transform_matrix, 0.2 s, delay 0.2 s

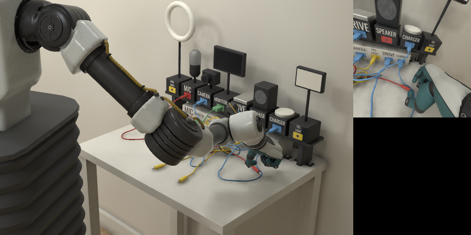R 404 -557 28, 24 24 -94, 72 -69 0, 10, tips 18 29 107, 17 65 108, 6 43 75, -10 40 66, -21 40 59. Base. Camera -1012 -816 809, 86 31 -41, 34 -94 1
matrix: 0.652 0.719 0.239 0.404 0.677 -0.695 0.242 -0.557 0.340 0.004 -0.940 0.028; gripper: 0.010; thumb: 0.018 0.029 0.107; index: 0.017 0.065 0.108; middle: 0.006 0.043 0.075; ring: -0.010 0.040 0.066; little: -0.021 0.040 0.059
base: 0.000 0.000 0.000

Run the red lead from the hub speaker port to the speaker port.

matrix: 0.662 0.719 0.210 0.411 0.685 -0.695 0.220 -0.543 0.305 -0.002 -0.952 0.002; index: 0.017 0.066 0.108; little: -0.021 0.040 0.058
